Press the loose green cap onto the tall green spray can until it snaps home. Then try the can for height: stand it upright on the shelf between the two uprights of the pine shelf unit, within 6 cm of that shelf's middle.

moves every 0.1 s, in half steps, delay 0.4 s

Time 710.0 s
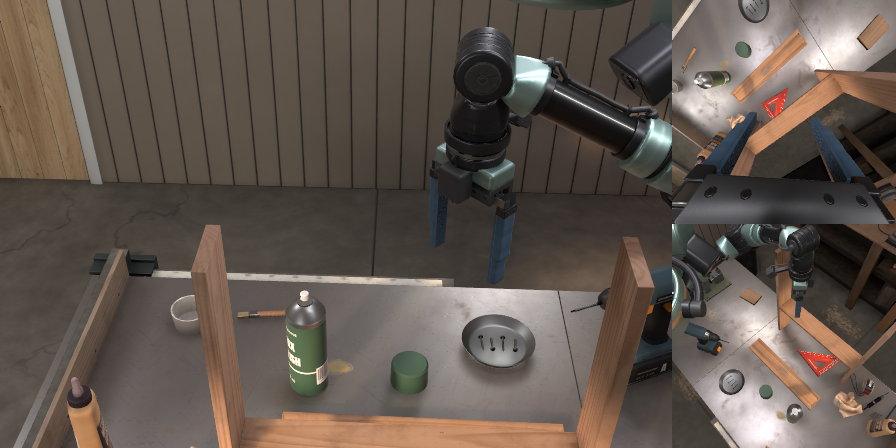C538 R539666442500600500566500425080e606636437

hold
R500496500
R500486500e500486500
R500474500e500472500
R500464500e500464500
R500454500e497458503
R500452500e497456503
R500458500e499460501
R500464500e500464500
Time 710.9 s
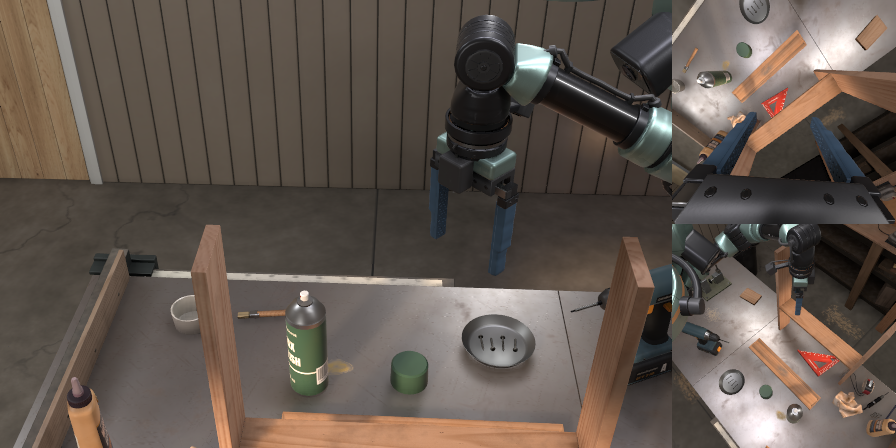C538 R539660442500600500566500425080e606631438

R500464500e500464500
R500464500e500464500
R500466500e501464499
R500462500e500462500
R500462500e500462500
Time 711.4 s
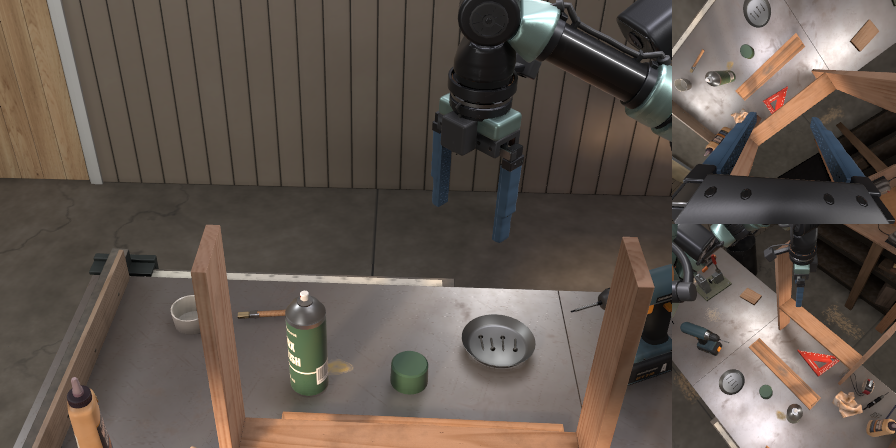C538 R539650442500600500566500425080e606622438

R500464500e500464500
R500466500e501466499
R500464500e500462500
R500464500e500462500
R500466500e501464499
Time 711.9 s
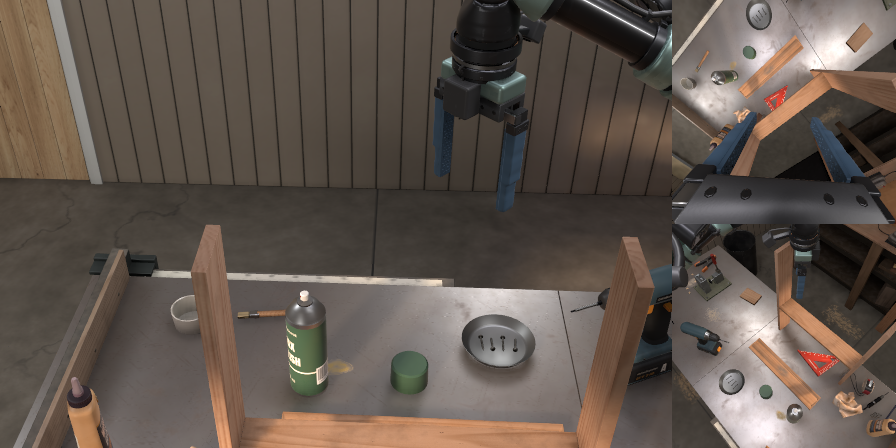C538 R539638442500600500566500425080e606609438

R500472500e501468496
R500484500e501480496
hold
hold
hold
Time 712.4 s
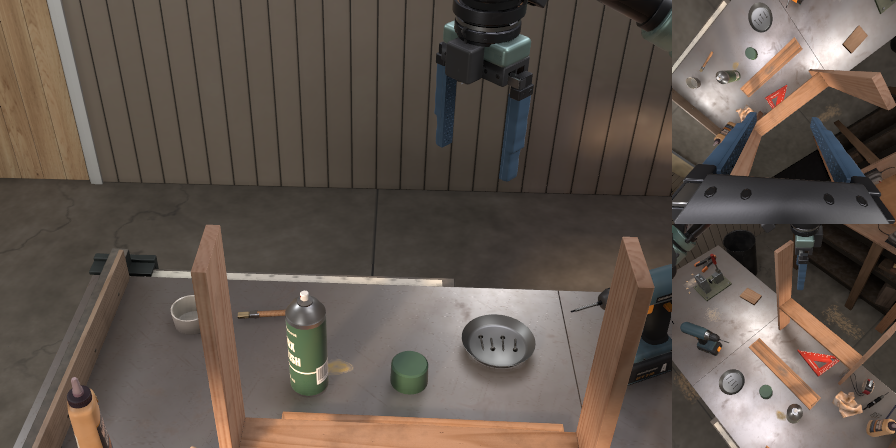C538 R539629442500600500566500425080e606599438

hold
R499508513499500501500
R500520530497498503500
R500534548497496503500
R499546564496496504500
